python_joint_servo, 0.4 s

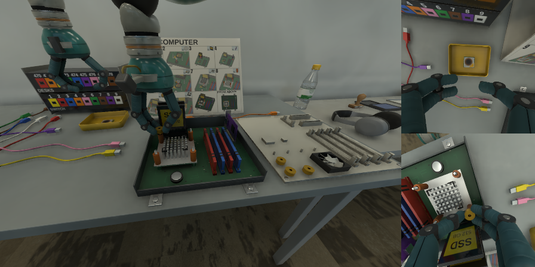R joints 98 23 -83 76 89 -80 -1, 484 44 73, 1 0 -100, 28 96 0, 9, tips 0 -13 145, 12 13 146, -12 13 146. L joints 91 46 -70 52 -94 84 -62, 647 263 125, 9 1 -100, 6 -100 -1, 33, tips 0 26 130, 12 -24 131, -12 -25 131. Torso joints 467. Base. Head -8 33. Camera 196 -13 235, 83 -12 -54, -14 -99 0
right.servo_j([1.719, 0.408, -1.442, 1.327, 1.561, -1.395, -0.017])
right.gripper.move(0.009)
right.move_thumb(0.000, -0.013, 0.145)
right.move_index(0.012, 0.013, 0.146)
right.move_middle(-0.012, 0.013, 0.146)
left.servo_j([1.593, 0.805, -1.223, 0.905, -1.640, 1.472, -1.075])
left.gripper.move(0.033)
left.move_thumb(0.000, 0.026, 0.130)
left.move_index(0.012, -0.024, 0.131)
left.move_middle(-0.012, -0.025, 0.131)
torso.move(0.467)
base.move(0.000, 0.000, 0.000)
head.move(-0.141, 0.575)

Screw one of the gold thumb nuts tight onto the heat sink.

right.servo_j([1.720, 0.407, -1.444, 1.328, 1.565, -1.393, 0.494])
right.gripper.move(0.008)
right.move_thumb(0.000, -0.014, 0.145)
right.move_index(0.012, 0.014, 0.146)
right.move_middle(-0.012, 0.014, 0.146)
left.servo_j([1.592, 0.804, -1.224, 0.902, -1.640, 1.471, -1.077])
left.move_middle(-0.012, -0.024, 0.131)
